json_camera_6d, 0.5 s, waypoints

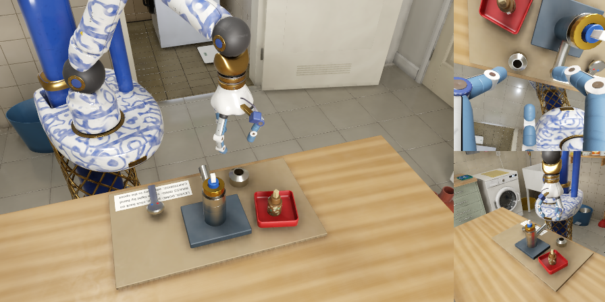R 13 -32 912, 2 74 67, -100 3 0, 68, tips 0 -42 147, 37 21 146, -36 21 146. Camera 781, -1 -75 -67
{"arm": {"position": [0.013, -0.032, 0.912], "rotation": [0.020, 0.668, -0.744, -1.000, 0.026, -0.004], "gripper": 0.068, "thumb": [0.000, -0.042, 0.147], "index": [0.037, 0.021, 0.146], "middle": [-0.036, 0.021, 0.146]}}

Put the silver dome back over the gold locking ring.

{"arm": {"position": [0.030, 0.013, 1.004], "rotation": [0.782, 0.408, -0.471, -0.622, 0.540, -0.567], "gripper": 0.068, "thumb": [0.000, -0.042, 0.147], "index": [0.037, 0.021, 0.146], "middle": [-0.036, 0.022, 0.146]}}
